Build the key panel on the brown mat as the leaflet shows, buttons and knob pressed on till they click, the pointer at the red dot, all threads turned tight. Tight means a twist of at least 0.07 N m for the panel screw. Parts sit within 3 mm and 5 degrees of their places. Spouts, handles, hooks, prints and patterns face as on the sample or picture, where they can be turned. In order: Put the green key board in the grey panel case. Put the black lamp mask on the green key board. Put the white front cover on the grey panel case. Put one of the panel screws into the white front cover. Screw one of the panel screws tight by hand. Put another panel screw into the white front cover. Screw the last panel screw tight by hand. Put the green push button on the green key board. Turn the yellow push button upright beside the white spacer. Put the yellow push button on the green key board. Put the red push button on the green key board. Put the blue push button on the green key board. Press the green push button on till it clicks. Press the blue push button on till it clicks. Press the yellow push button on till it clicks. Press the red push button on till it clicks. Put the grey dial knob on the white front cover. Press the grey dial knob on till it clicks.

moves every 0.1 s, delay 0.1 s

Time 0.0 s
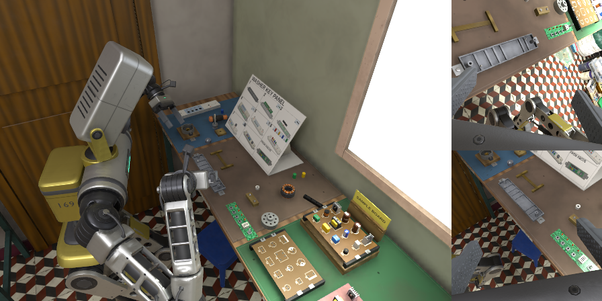C540 R479670415513559580599486495110e477694327 L452689507557565450474457414110e370705533

hold
R502503500499501501500
R505507501498503502481
R512515502496508505500
R519523502493512508480
R525531503491517510500
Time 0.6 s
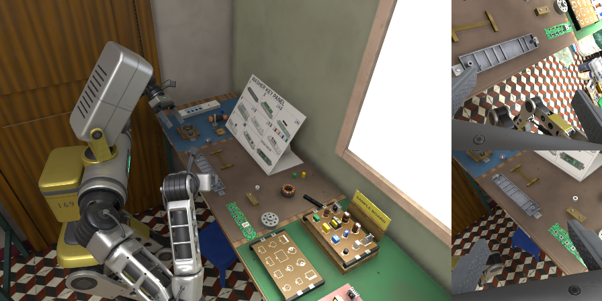C540 R482674416516563576599491488076e477694327 L452689507557565450474457414110e370705533

R529537503490520511481
R532540504490522510500
R532541503490524509485
R532540503491525508500
R532539503492525507500
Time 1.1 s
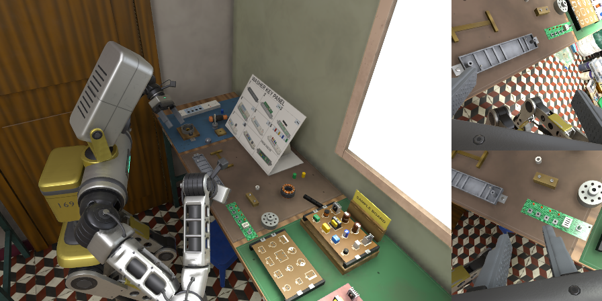C540 R498695417527579555587504451037e479696330 L452689507557565450474457414110e370705533

R532539503493526506500
R532539503493526504500
R530536503494525503500
R526532502495522501500
R520524502496517500500
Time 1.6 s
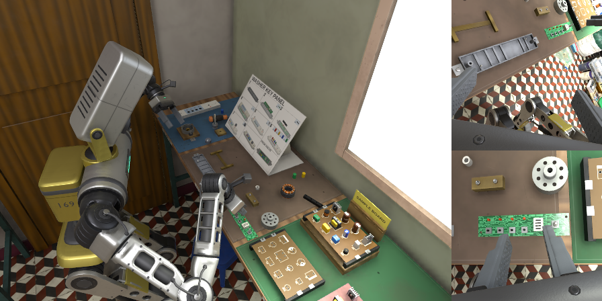C540 R515715419539587529556503417037e481701339 L452689507557565450474457414110e370705533

R513516501497511500500
R507508501499506500500
hold
hold
R500500500500500500497
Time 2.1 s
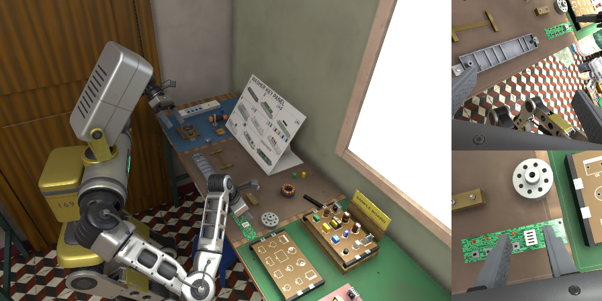C540 R520721419542588520543500410037e482703344 L452689507557565450474457414110e370705533

R500504500
R500509500500500500494
R500516500
R500521500500500500496
R500523500
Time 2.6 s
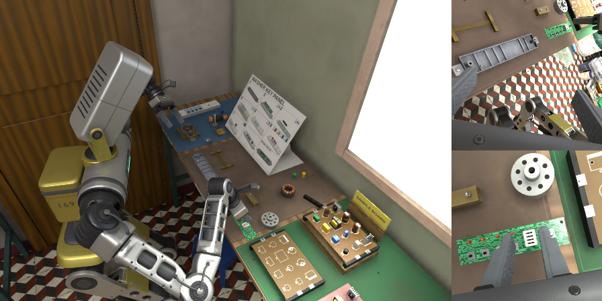C540 R520726419542588520543500410024e481704344 L452689507557565450474457414110e370705533

R500521501
R500517500
R500513500
R500509500
R500506500
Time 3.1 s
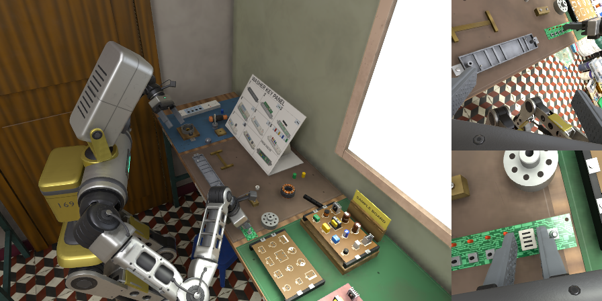C540 R520735420542588520543500410024e478708342 L452689507557565450474457414110e370705533

hold
hold
hold
R500500500500500500476
hold
hold
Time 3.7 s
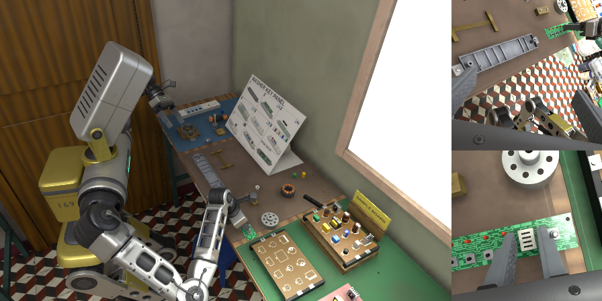C540 R520736419542588520543500410017e477709342 L452689507557565450474457414110e370705533

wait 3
R500498500
R500494501
R499488503
R497484506
R492481513
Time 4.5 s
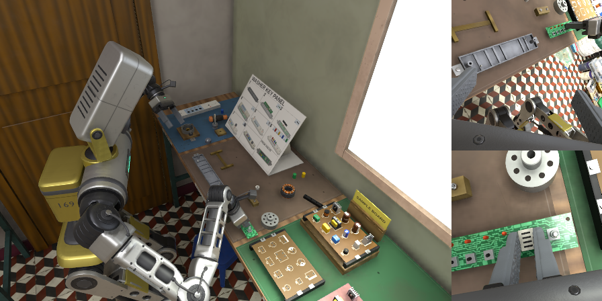C540 R520733420542588520543500410016e478708343 L452689507557565450474457414110e370705533

R488480522e512492521
R483482532e516487529
R479486539e519480532
R477490543500499500500e519475535
R476492544e516475538
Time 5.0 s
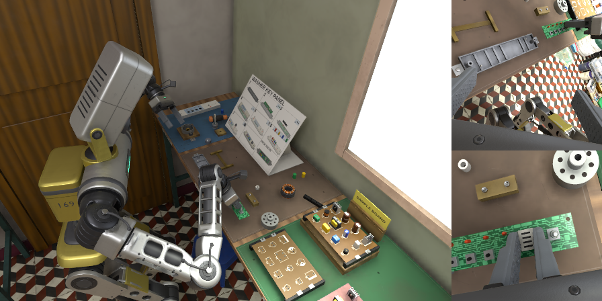C540 R511724436542588520543500410016e485702355 L452689507557565450474457414110e370705533

R476496544e510480541
R476498544e506481543
R476501545e502483544
R476503545
R476506544
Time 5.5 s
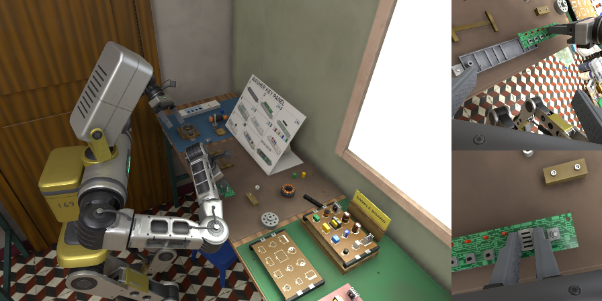C540 R499723459542588520544500410016e491691377 L452689507557565450474457414110e370705533

R477508543
R479511539e488494537
R482511532e490491530
R488509522500499499500
R493507513
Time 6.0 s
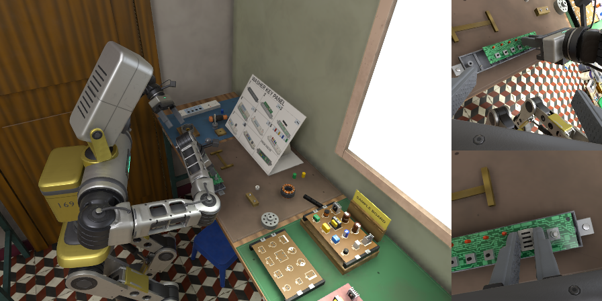C540 R488728480542588521544500410016e485688398 L452689507557565450474457414110e370705533

R497503506
hold
hold
R500502500
R500504501
R499506501
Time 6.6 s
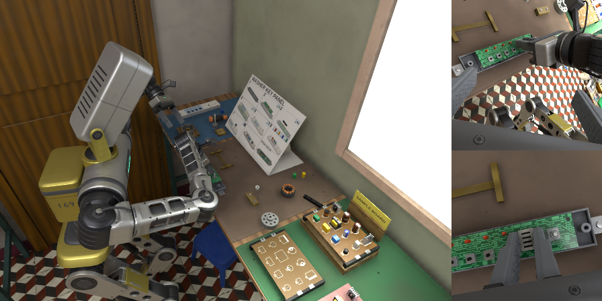C540 R487729482542588521545500411016e483688401 L452689507557565450474457414110e370705533

R499507501
R499507501
R500506500
R500505500
R500505500
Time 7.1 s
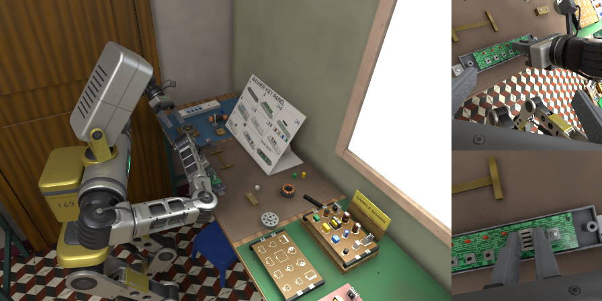C540 R486733482542588521545499411016e483690402 L452689507557565450474457414110e370705533

R500505500
R500503500
R500502499500500500500
hold
hold
R500502500499500500510
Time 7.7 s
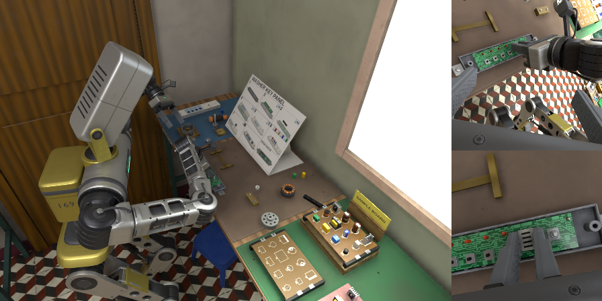C540 R486734483542588522545500411016e483691401 L452689507557565450474457414110e370705533

R500502500499500500506
R500501500500500500500
hold
hold
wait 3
R500497500
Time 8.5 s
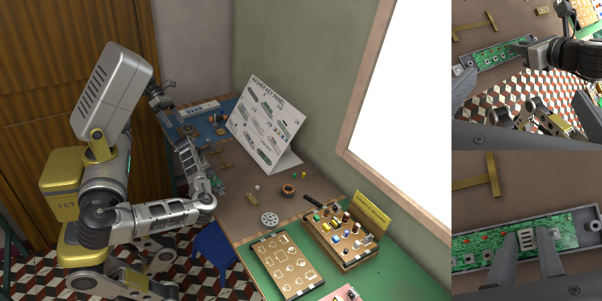C540 R486735482542588521545500411022e483691401 L452689507557565450474457414110e370705533

R500494500
R500489500
R500484500
R500478500
R500474500
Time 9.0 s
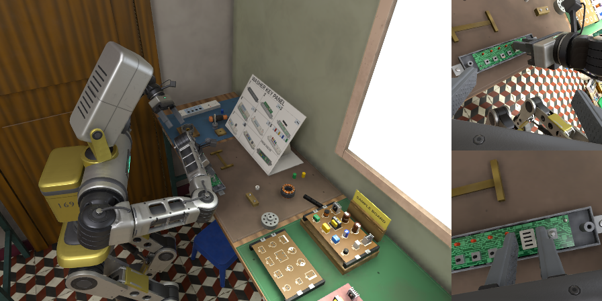C540 R486729482542588521545500411022e483689402 L452689507557565450474457414110e370705533

R500470501
R500469500e504474504
R500475500e504476502
R501483500e502486501
R500492500e501494500
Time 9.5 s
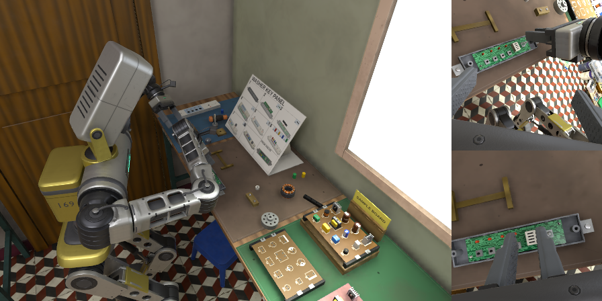C540 R486715482542588521545500411022e485679403 L452689507557565450474457414110e370705533

hold
hold
hold
B500500503
B501500512
B502500525
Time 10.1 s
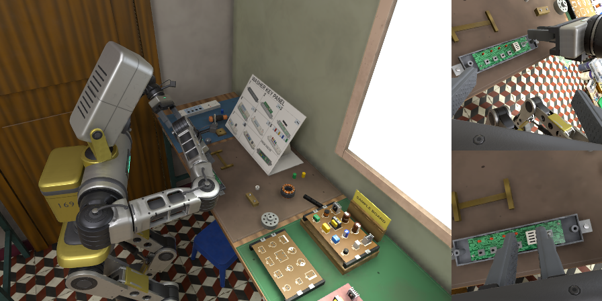C540 R486714483542588521545500411022e485677403 L452689507557565450474457413110e370705533

B504500538
R499500501 L499500501 B505500550
B506500560
B506501568
B506501574
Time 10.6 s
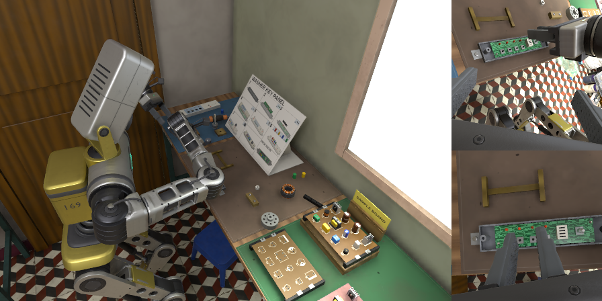C540 R478714496538588527558500419022e489677417 L440689515564565460487457411110e355705528

R500500501 B507501577
B507500578
B507500576
B506500572
B506500565
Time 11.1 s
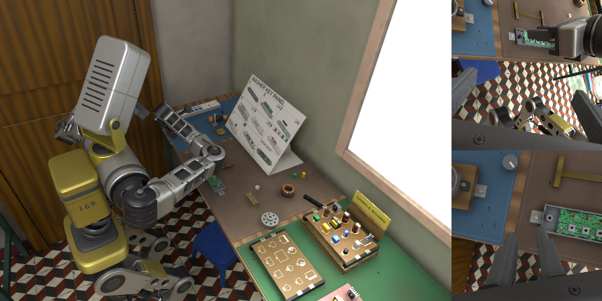C540 R457714516529588537578500438022e489677443 L415689524573565479513457411110e330705513

B505500557
B504501546
B503501534
R501500500 B502500521
L501500500
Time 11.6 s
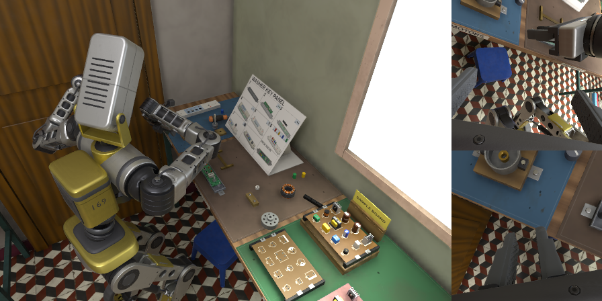C540 R439714526522588542589500454022e485677461 L397689526576565494530457415110e316705498

R502500499
L501500500
hold
hold
R501500500
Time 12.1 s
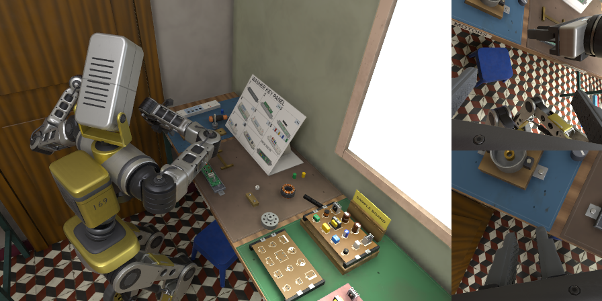C540 R439714526521588542590500455022e485677462 L396689526576565495531457415110e315705497

R505499497500502501500
R511499494499504502503
R523498488498508503500
R534498483498511504500
R543499478498514505500e536495479
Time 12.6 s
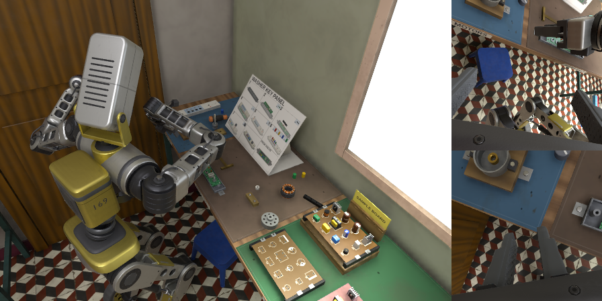C540 R446713523522590539585502448025e489678460 L396689526576565495531457415110e315705497

R548500475497517506500e538492475
R551500474497518505500e538487472
R550501473497518505504e534493470
R550501473497518505500e531499468
R550502474497518504500e528499467
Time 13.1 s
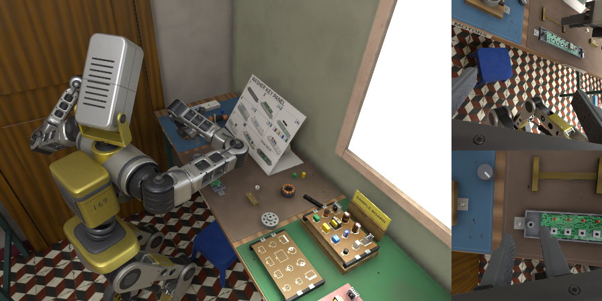C540 R471713509523593528565507424029e508675446 L396689526576565495531457415110e315705497

R551503474497518504500e526499465
R551502474497518503504e523499465
R550503473497518503500e520502465
R550504474497519502500e516502468
R550504474497519502500e514500468
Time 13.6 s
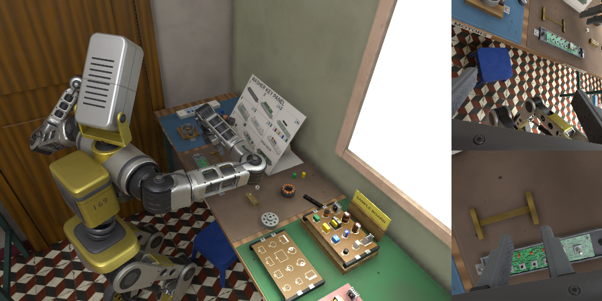C540 R498714495524596516536507407033e521675427 L396689526576565495531457415110e315705497

R550505474498518501503
R550505474498518501500
R551505474498518500500
R550505474497518500500
R550505474497519499500
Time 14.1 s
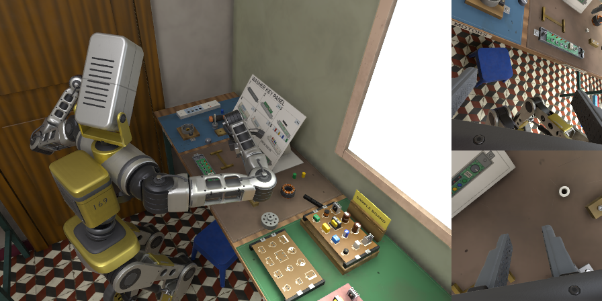C540 R525717481525597504503503400036e527675411 L396689526576565495531457415110e315705497

R550506474498519499500
R550506473498518498500
R550507473498518498500
R550507474498518498500
R550508475498518497500
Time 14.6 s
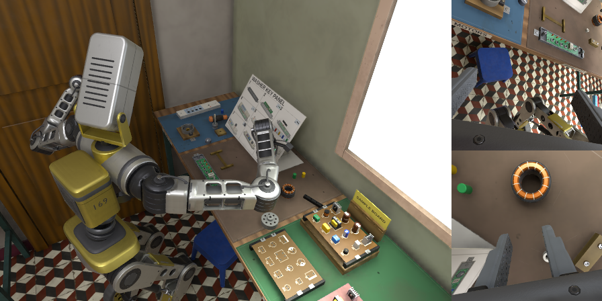C540 R551721466526596491469499405036e529675401 L396689526576565495531457415110e315705497

R550508474498518496500
R550508474498518496500
R549508475498517496500
R544509478499516495500
R537508481499513496500
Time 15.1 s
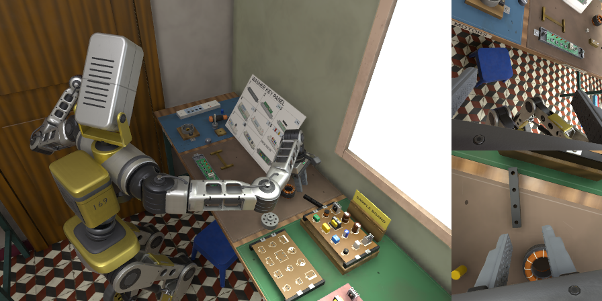C540 R577725452526594478440498420036e529676400 L396689526576565495531457415110e315705497

R527506487499509497500
R516504493499505497500
R507502497500503498500
hold
R500500501500500500500
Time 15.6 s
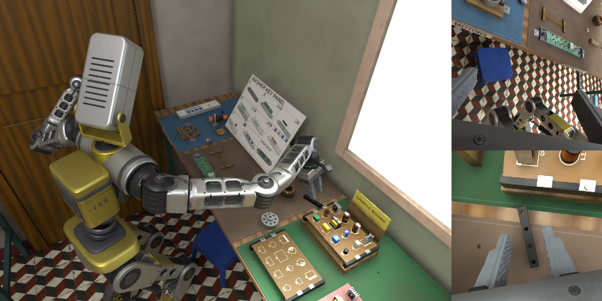C540 R588728447527593474430500428036e528676404 L396689526576565495531457415110e315705497

hold
hold
R500504501500500500496
R500508501500499500488
R500514501
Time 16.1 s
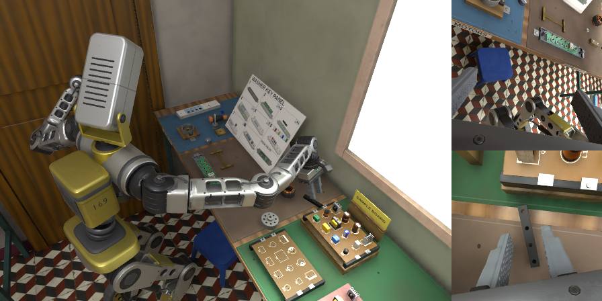C540 R588729447527593474430500428024e528676405 L396689526576565495531457415110e315705497

R500516501
R500516502
R500512501
R500508500
R500505500
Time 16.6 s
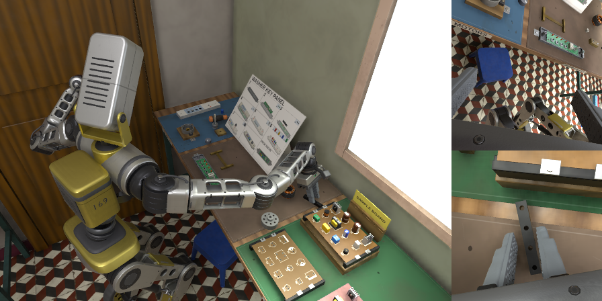C540 R588736448527593474431500428024e527679406 L396689526576565495531457415110e315705497

R500503500
hold
hold
hold
R500500500500500500476
hold
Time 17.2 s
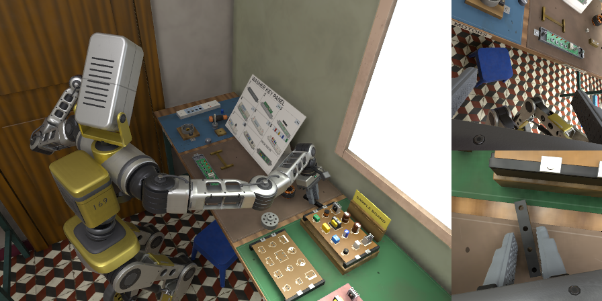C540 R588737448527593474431500428024e527680406 L396689526576565495531457415110e315705497

hold
hold
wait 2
R500497500
R500493500
R498487501500498501500
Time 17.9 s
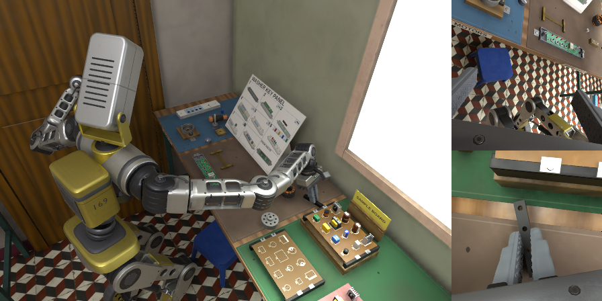C540 R588736448527593474431500428011e527680406 L396689526576565495531457415110e315705497

R493481503500495502500
R486476507500490504500
R478474510499484506500
R469476514499478509500
R464479517499474510500
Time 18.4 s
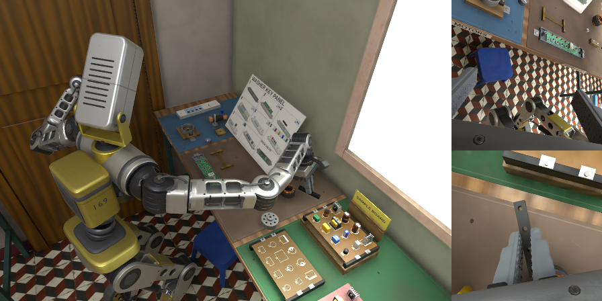C540 R580725451525594478446495416011e528676402 L396689526576565495531457415110e315705497

R461483518500472511500
R460486518500472510500
R460488518501471509500
R461490518501471509500
R461492518502471508500e500497498
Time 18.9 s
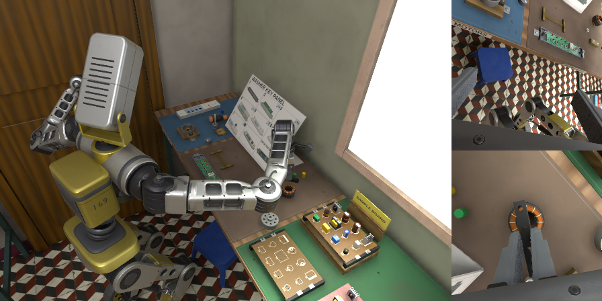C540 R560717461517598490496491401011e529673398 L396689526576565495531457415110e315705497

R460494519502470507500e500498500
R460496518503470506500e500500501
R461497518503470506500e500500503
R461498518504470505500
R461500519504470505500
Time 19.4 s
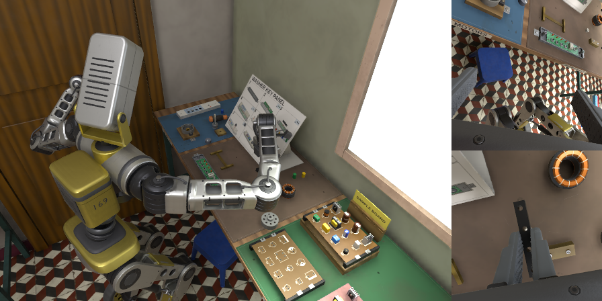C540 R539714471508600502550497413011e529672399 L396689526576565495531457415110e315705497

R460501519505471504500
R460502518505471503500
R461504518506470502500
R461505519507470501500
R461507518507471501500
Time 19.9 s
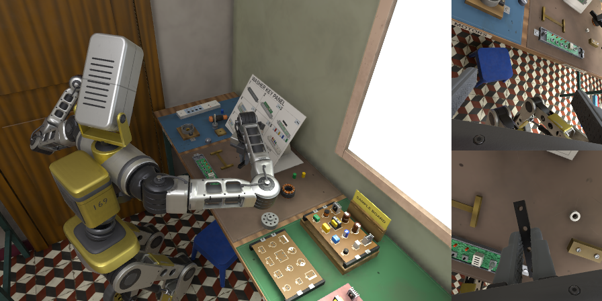C540 R518715481499599513588507453011e528675403 L396689526576565495531457415110e315705497

R460508518508471500500
R461510518508471500500
R461512518509471499500
R461515518509471498500
R461517518510472497500
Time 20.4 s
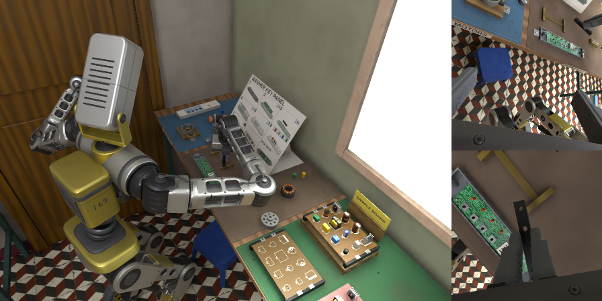C540 R497720491490596525599509506011e527680409 L396689526576565495531457415110e315705497

R465519516509475497500
R471520513508479498500
R480516509506486498500
R488511505503492499500
R495505502501496500500
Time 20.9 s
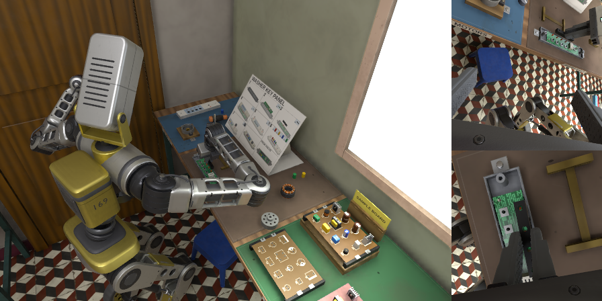C540 R482729498484593533590500543011e524687415 L396689526576565495531457415110e315705497

hold
hold
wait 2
R500502500
R501504500
R501506500
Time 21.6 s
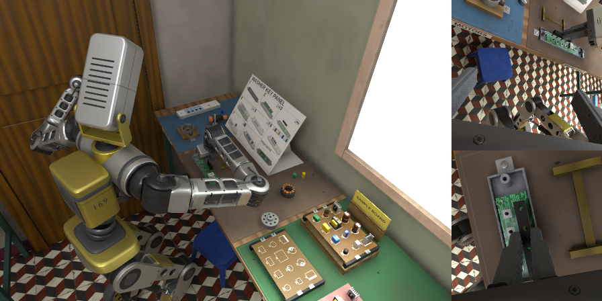C540 R481731498483593533589500545011e523688416 L396689526576565495531457415110e315705497

R500507499
R500507499
R500506499
R500505500
R500504500
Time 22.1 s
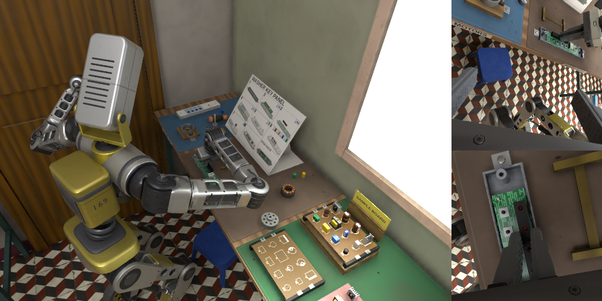C540 R481734498483593533589501545011e523689415 L396689526576565495531457415110e315705497

hold
hold
R500501500500500499510
R500501500500500499506
hold
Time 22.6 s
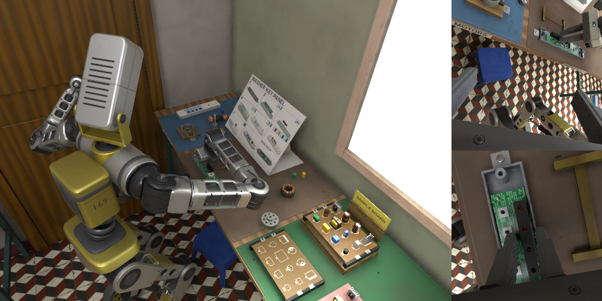C540 R481735498483593534589500545018e523690415 L396689526576565495531457415110e315705497

hold
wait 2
R500497500
R500493500
R500485500
R500478500
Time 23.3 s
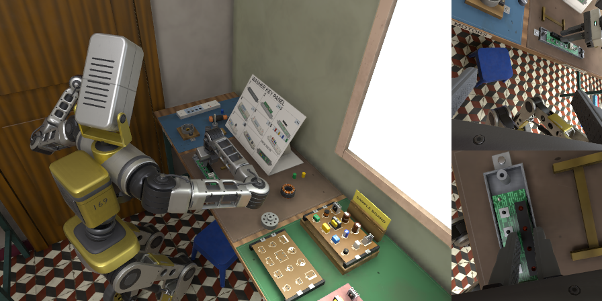C540 R481732498483593534589500545017e523689415 L396689526576565495531457415110e315705497

R500470500
R500466500
R499472500
R499482500
R500492500
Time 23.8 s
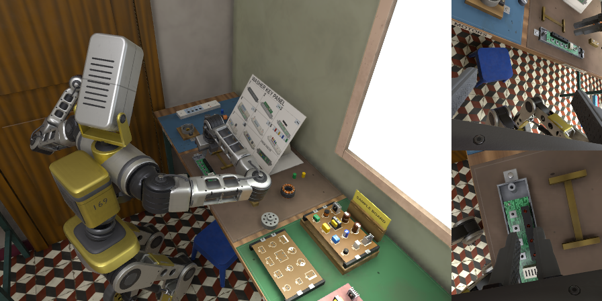C540 R481718498484593534589499545017e524682417 L396689526576565495531457415110e315705497

hold
hold
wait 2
R500500500 B500500496
B500500484
B500500467
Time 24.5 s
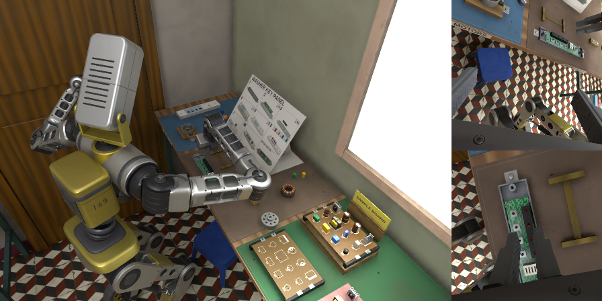C540 R482717497484593534590500544017e524681417 L397689526576565494530457415110e315705498

L501500500 B500500450
R501500499 B500500439
L501500500 B500500433
B500500433
R500500500 B500500437
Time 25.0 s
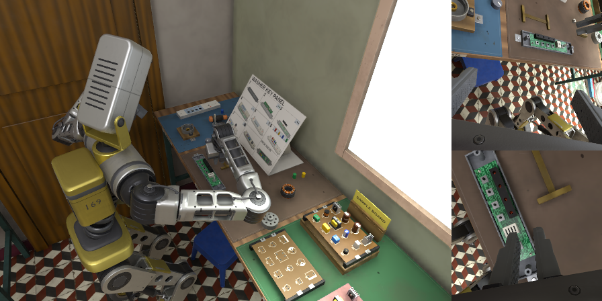C540 R495717480491593537597500525017e521681395 L418689525573565479513457411110e330705513

B500500447
B500500462
B500500479
R499500501 L499500500
R499500502
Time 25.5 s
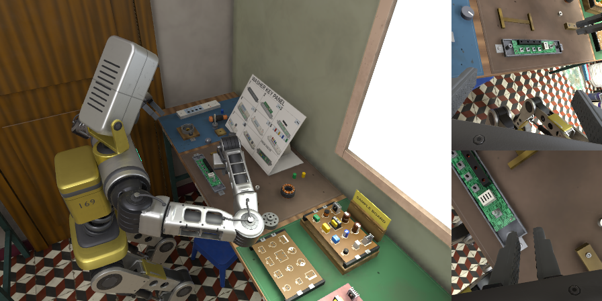C540 R503717466496593538599500511017e515681376 L433689522569565468499457410110e346704525

R500500501 L499500500
hold
hold
hold
R502497496500502500500
R505494491499505500500
